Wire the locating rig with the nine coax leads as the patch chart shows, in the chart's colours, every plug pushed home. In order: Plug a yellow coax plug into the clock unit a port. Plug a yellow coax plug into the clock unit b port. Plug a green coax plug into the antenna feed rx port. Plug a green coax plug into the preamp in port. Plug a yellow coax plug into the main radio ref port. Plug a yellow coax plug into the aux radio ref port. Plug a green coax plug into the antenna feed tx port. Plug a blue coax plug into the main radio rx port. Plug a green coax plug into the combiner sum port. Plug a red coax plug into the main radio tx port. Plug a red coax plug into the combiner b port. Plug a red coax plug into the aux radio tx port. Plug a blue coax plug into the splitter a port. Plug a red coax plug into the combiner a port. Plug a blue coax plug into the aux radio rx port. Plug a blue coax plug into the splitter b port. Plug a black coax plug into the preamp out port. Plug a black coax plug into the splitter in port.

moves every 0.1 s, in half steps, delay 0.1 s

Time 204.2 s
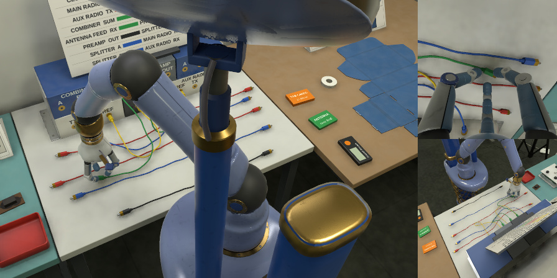C547 R426747446496600500401496487026t500480647i518511647m482511647e471626410

R502514499
R500508500
hold
hold
Ri499499500m501499500
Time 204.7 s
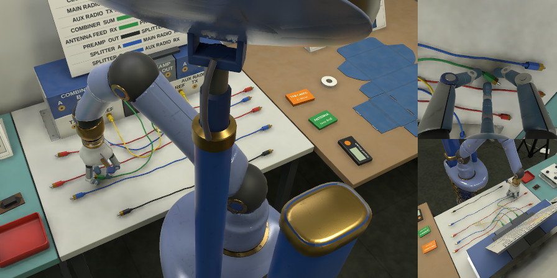C547 R426749446497600500401497487026t500480646i518511647m482511647e470627411

R503504501i495497500m505497500
hold
R503504501i495497500m505497500
R503502501i498499500m505497500
R503504501t500501500i496497498m504498498
R503504501t500506498i489493494m510494494
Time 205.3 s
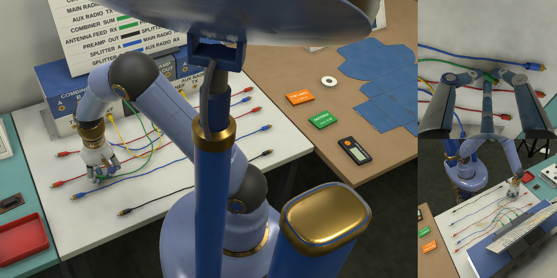C547 R426749446497600500401497487018t500482646i515509648m486508648e470627411

Rt500510496i483490490m516491490
Rt500511495i481490489m517491490
R500502500500500504500
R503502501498500507500
R503500501499500509500
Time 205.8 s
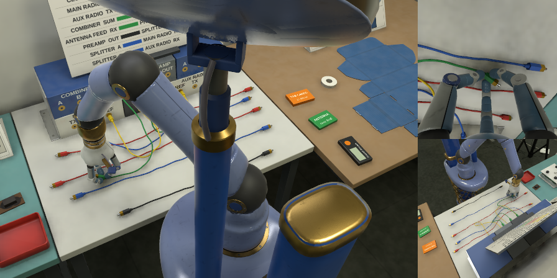C547 R427750446495600499401495487008t500488643i512504646m489503645e471626412

R501502502500500511500t500502500i489496495m510498496
R503500501498500511500t500498501i494499497m505501498
R502500499498500511500t500499501
R500502500498500511500i493499497m506500498
R500500500497500510500
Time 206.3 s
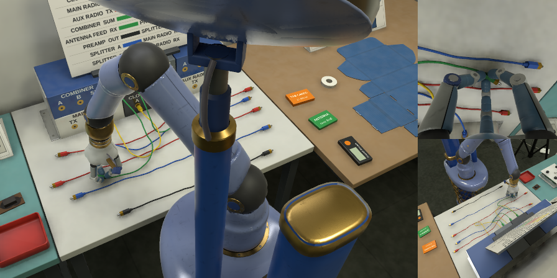C547 R427749446486599499402486487007t500488644i511503645m489503645e475624415

R500500500499500509500
R500500500500500506500
R500498500500500504500
Ri493499497
R500494500t500501500i492498497m508499497
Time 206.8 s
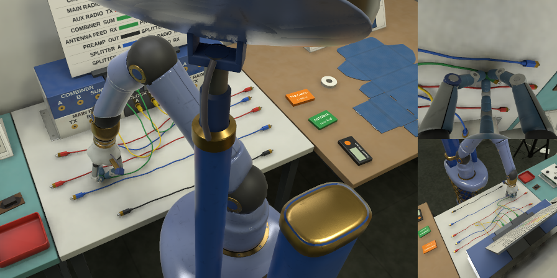C547 R427749446480598498403480487007t500488644i511503645m490503645e478623418

R500488500t500502499i490497496m509498496
R501476502500504500500t500503499i489497495m510498495
R502466506500508500500i489496494m511497494
R504458516499520498500
R504454526499532496500
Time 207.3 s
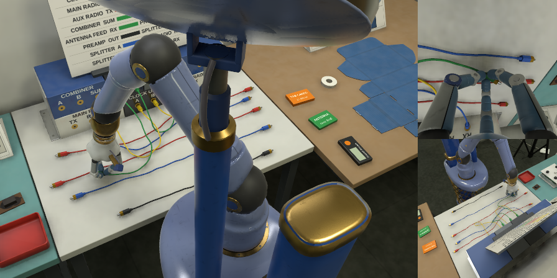C547 R427743447479598499403479492006t500488644i510503645m490502645e481619414

R506458536500536496500
R504464543500536496500t500505498i487496494m512497494
R504468548500536496500t500504498i488497494m511497494
R502470549500536496500i489497495m510498495e487504490
R499468548499538496500t500503498e484508491
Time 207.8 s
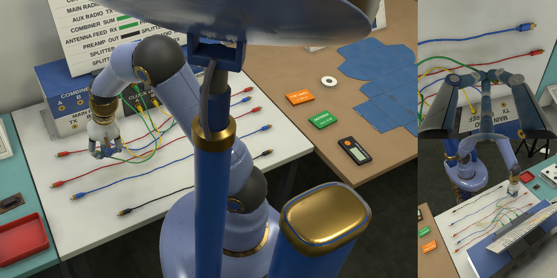C547 R429733457483598504404483521006t500488644i510503646m490502645e482618411

R497468548499538496500
R496470551500536496500i489497494
R494474552500536496500
R490476551499536498500
R488480552499536498500
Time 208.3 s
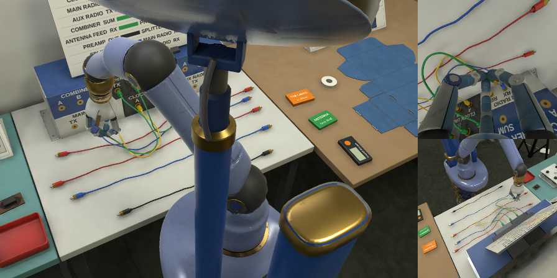C547 R428725470489599507416487553006t500488644i510503645m490502645e477621411

R487484554499536498500
R482488554497536499500
R481492550497536499500t500504498i487496494m512497494
R479496547499532498500t500506497i486495492m514496492
R482500537499524498500t500507496i484495491m515495491
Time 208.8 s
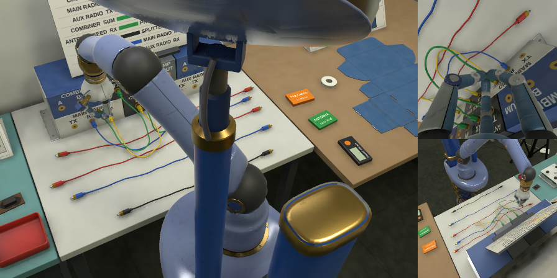C547 R424721484494600508439490579006t500488644i510503646m490502645e470629417

R489502526500518500500t500505498i487496493m513496493
R494502513t500504498i488496494m511497494
Rt500503499i489497495
R500500500500500500500i489497494
hold
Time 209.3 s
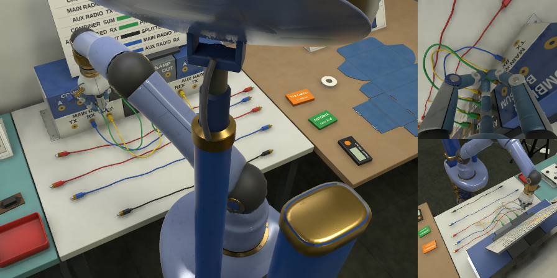C547 R421721490495600508451491586006t500488644i510503646m490502645e466635421

Rt500503498
hold
hold
R505500513503498501500m511498495
R509502524505496502500
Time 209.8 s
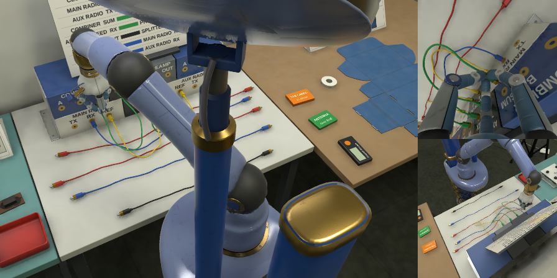C547 R421722490496600508451491587006t500488644i510503645m490502645e466635421

R509502522
R504502516503498501500
R500500511
R497500510501500502500
R497500508
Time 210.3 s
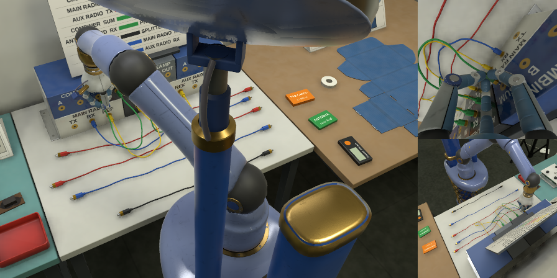C547 R422722495494599511449488585006t500488644i510503645m490502645e467636423

R496498506
R497494503503500501500i490497495
R499492503i489497494
R499492503503500503500t500503499i487497493m513497493
R498494505503500503500t500504498i486496492m514496492
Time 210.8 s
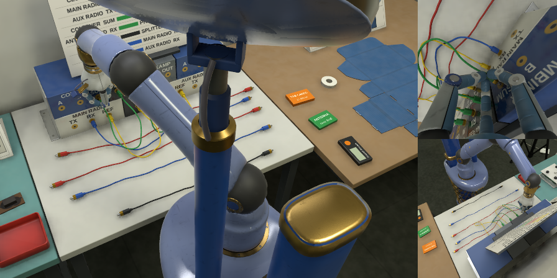C547 R422721497493599511449487585005t500489643i510502645m489502646e467636424

R499494503t500505498i484495491m516496491
Rm516496491
hold
R499496503
hold
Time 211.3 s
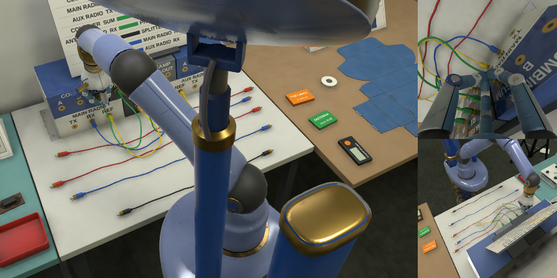C547 R421721497492599512449485585004t500492642i511501646m489501646e467635424

Rt500494504
Rt500489506i490498495m510498495
Rt500486506
Rt500485506
Rm509499496
Rt500502500
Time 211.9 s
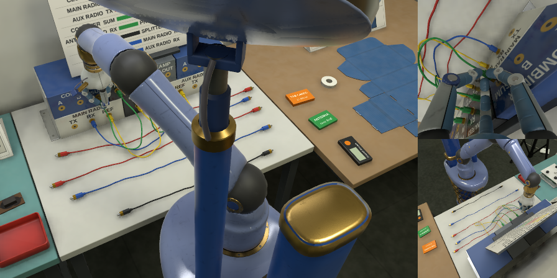C547 R421721497492599513449485585012t500479648i511500645m490500645e467635424

hold
hold
hold
hold
Rt500508498
hold
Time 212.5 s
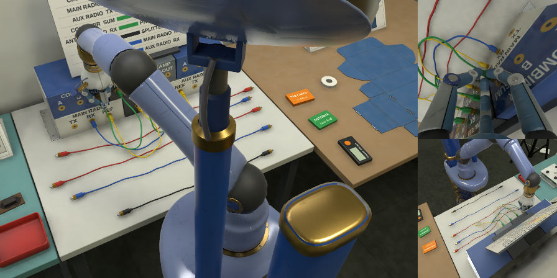C547 R421721497492599513449485585010t500483648i511500645m490500645e467635424

hold
Rt500506498
Rt500509498
Rt500509497
hold
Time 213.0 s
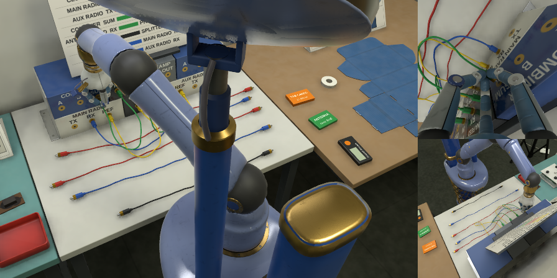C547 R421721497492599513449485585004t500490647i511501646m491500645e467635424

hold
hold
R504500494t500497501
R507500484500496500500
R514502469500484500500t500498500
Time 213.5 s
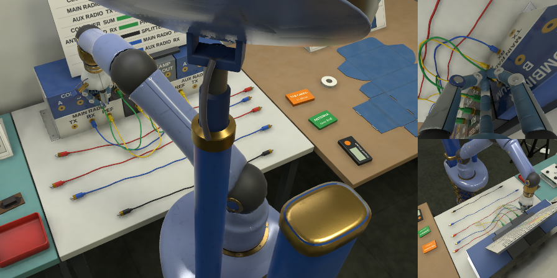C547 R422721496492599513449485585005t500489647i511501646m491500645e468635423

R519502456499474498500e515470473
R520504447497468497500
R514506443497464497500
R509508441497462497500m509500496
R507510440497464497500
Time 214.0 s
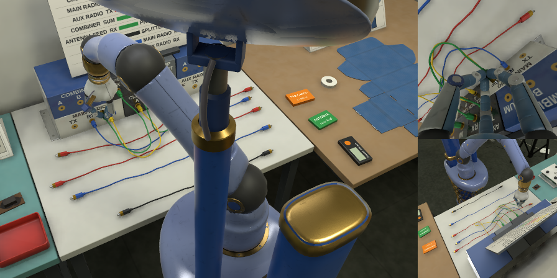C547 R426722483490599509428486568006t500488647i511501646m490500645e472627417

R505512440497464497500
R501514442497464497500
R498516441497464497500
R496520441499464496500
R495520442499464496500
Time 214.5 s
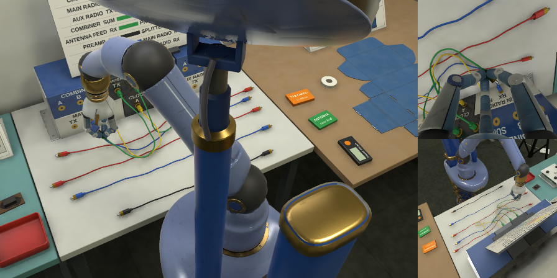C547 R426726467490599504409489540006t500488647i511501646m490500645e477622412

R493522445499462496500
R492526447499462496500
R490528448499464496500
R489532450499464496500
R491536454499464496500e484510493
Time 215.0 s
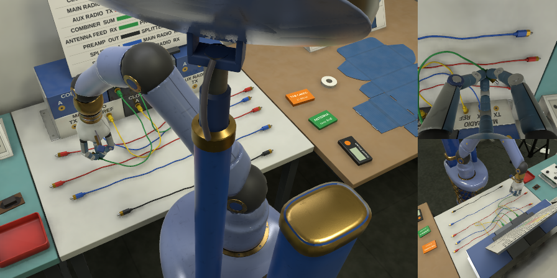C547 R424734451493600501400493502006t500488647i511501646m490500645e476621409

R493540464499468498500e481514496
R494540472499472498500e482514503
R497536486499480498500e484514508
R500530494500488500500e487514510
R500524500e490512506
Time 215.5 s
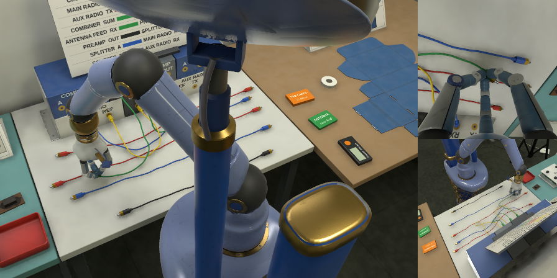C547 R423745444495600499402495480006t500488647i511501646m490500645e472625410

R500518500
R500512500
R502508499
R502506499
Rt500499501
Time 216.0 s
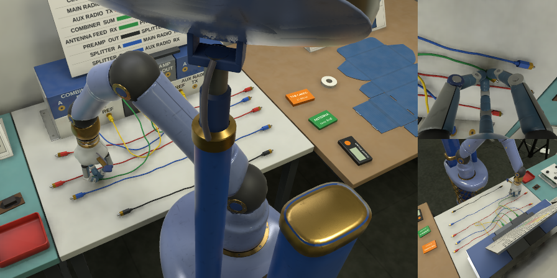C547 R423747444495600500402495480005t500489646i511501646m490500645e470627410

Rt500498502
Rt500497502
Rt500498501i492498496m507500497
Rt500499500i497499499m502500499
Ri501500500m499500500
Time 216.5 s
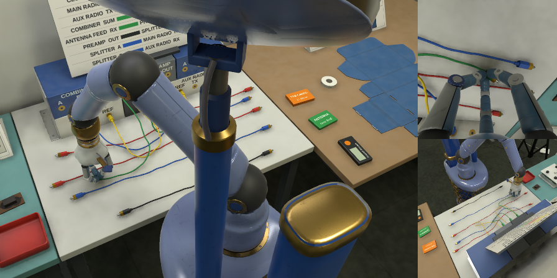C547 R423747444495600500402495480005t500489646i511501646m490500645e470627410

Ri501501500m499501500
Rt500497500i502501500m498501500
R501502502t500496500i503502500m497501500
Rt500492500i505504500m494504500
Rt500490500i505506500m494507501
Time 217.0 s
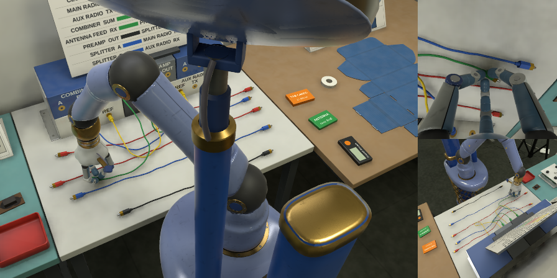C547 R423748444495600499402495480013t500485646i514503646m487502645e470627411

Rt500494501i504506501m495507502
Rt500498501i502505501m497505502
Rm499503501
hold
R500498500
R500494500
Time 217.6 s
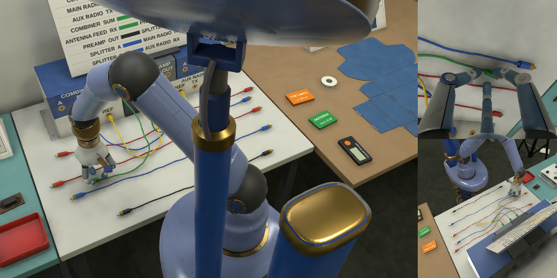C547 R423748444495600499402495480024t500479647i517510647m483509647e470627411

R500488500
R496480501
R491474504
R484470508499500498500
R479468512
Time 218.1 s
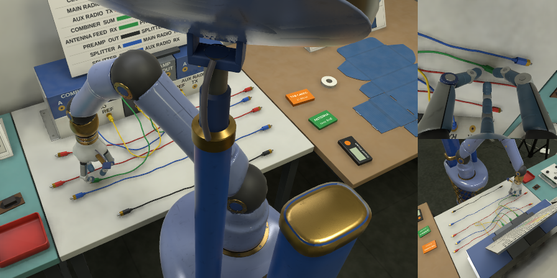C547 R422744445495600500402495480025t500479647i517510647m483510647e472625410

R479474512499500498500
R484482508501500497500
R491490504
R498496501
hold
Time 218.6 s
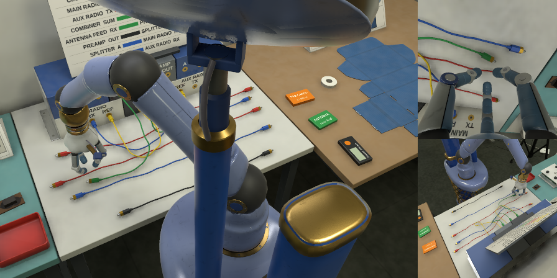C547 R417738447497600500402497480025t500479647i517510647m483510647e471626409

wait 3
R500500500
hold
hold
R512518491
R523536482498498501500
R525540482
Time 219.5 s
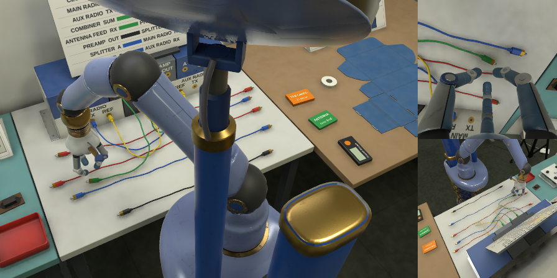C547 R420742445497600499402496479025t500479647i517510647m483510647e471626410

R520536486
R512530491
R506522498
R503514501
R500508500
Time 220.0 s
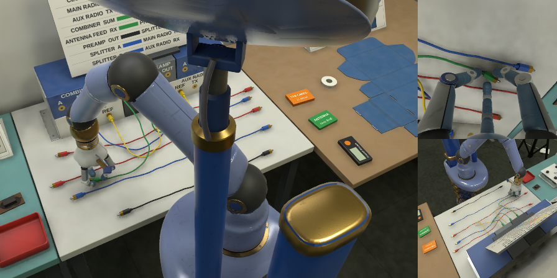C547 R423749443496600499402496479024t500479647i517510647m483510647e470627411

hold
hold
Ri499500500m501500500
R503504501i495498500m505498500
R507504502
Ri495497500m505497500
